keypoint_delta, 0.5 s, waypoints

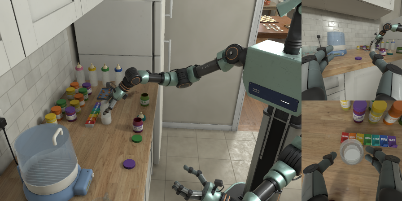R -240 746 1184, -64 77 -4, -6 0 100, 71, tips 0 -47 146, 12 41 147, -12 41 147. L 117 743 691, -85 -29 44, 44 7 90, 89, tips 0 54 145, 12 -53 147, -12 -53 147. Camera 1753, 0 51 86, 100 0 0

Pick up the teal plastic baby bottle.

R500500500499500515501500485t500507500i500491500m500491500 L529558510473492475503495454t500500500i500500500m500500500
